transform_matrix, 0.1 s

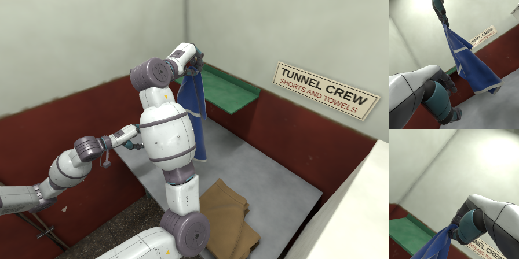R 884 -4 621, 70 10 -71, 70 10 71, 0, tips 21 46 154, 28 68 156, 6 65 154. L 709 154 269, 66 -6 -75, -74 7 -67, 43, tips 21 -26 153, 30 -90 154, 6 -90 154. Base. Camera 364 -480 952, 55 50 -67, 68 -74 0
right matrix: -0.138 0.702 0.698 0.884 0.990 0.096 0.099 -0.004 0.003 0.705 -0.709 0.621; gripper: 0.000; thumb: 0.021 0.046 0.154; index: 0.028 0.068 0.156; middle: 0.006 0.065 0.154
left matrix: -0.096 -0.743 0.662 0.709 -0.995 0.072 -0.064 0.154 0.000 -0.665 -0.746 0.269; gripper: 0.043; thumb: 0.021 -0.026 0.153; index: 0.030 -0.090 0.154; middle: 0.006 -0.090 0.154
base: 0.000 0.000 0.000

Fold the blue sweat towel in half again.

right matrix: -0.138 0.702 0.699 0.884 0.990 0.096 0.100 -0.004 0.003 0.706 -0.708 0.621; thumb: 0.024 0.073 0.143; index: 0.029 0.048 0.147; middle: 0.007 0.056 0.150
